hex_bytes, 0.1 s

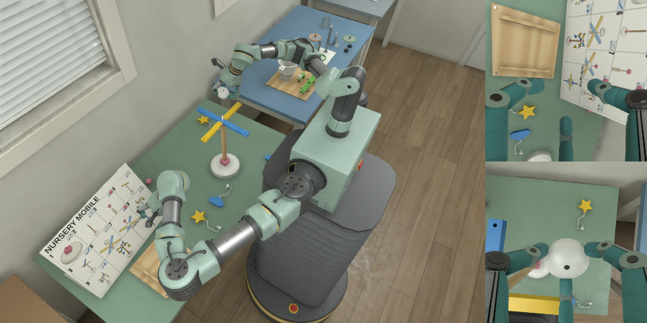R -81 942 1118, -37 91 21, 81 20 56, 51, tips 0 -33 146, 29 17 146, -29 17 146. L -297 1019 556, -42 91 5, -90 -40 -16, 62, tips 0 39 147, 34 -20 147, -33 -19 147. Base. Camera 1298, 0 79 62, 100 0 0

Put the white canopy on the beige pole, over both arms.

76177279D7C9788890BE6800800800800800800800800800800800800800800800913800800800800800800800800800800800800
